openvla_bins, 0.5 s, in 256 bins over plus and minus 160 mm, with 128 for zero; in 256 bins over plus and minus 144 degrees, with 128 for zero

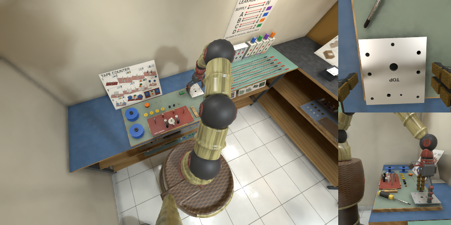R 228 -203 1123, 0 49 87, -92 33 -19, 128. Camera 1728, 0 -49 -87

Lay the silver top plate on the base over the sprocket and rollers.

128 132 135 128 128 128 247
